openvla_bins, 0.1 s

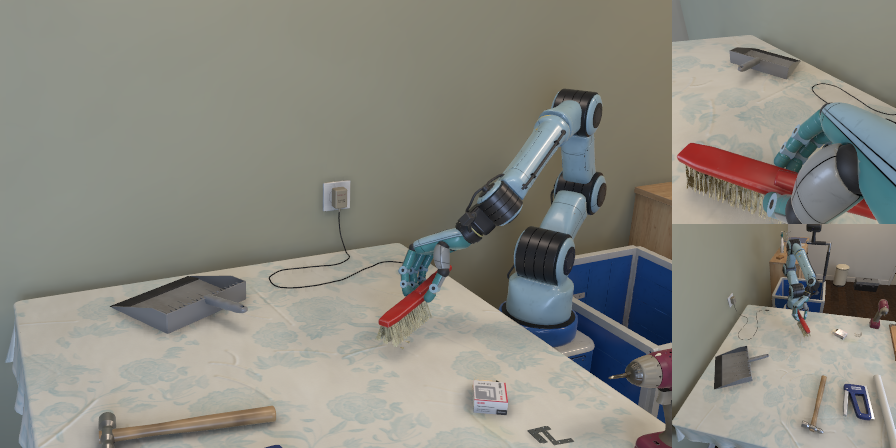R 182 150 1724, -26 97 -2, -81 -21 55, 30, tips 18 31 147, 24 79 149, 5 79 148, -15 74 145, -33 76 130. Camera 815, 1 -94 -33

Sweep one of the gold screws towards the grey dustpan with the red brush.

128 128 130 128 115 124 34 128 128 128 128 128 128 128 128 128 128 128 128 128 128 128
